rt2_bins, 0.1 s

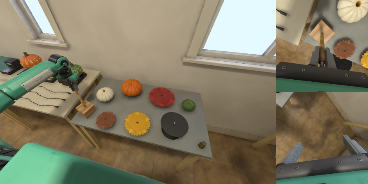R 433 -547 300, 29 -23 -93, 75 -54 37, 110. L 542 560 267, 1 1 -100, 26 -97 0, 15. Base. Camera 131 20 793, 67 17 -72, 24 -97 0

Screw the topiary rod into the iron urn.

0 128 128 128 128 128 128 0 128 128 132 128 128 128 231 128 128 128
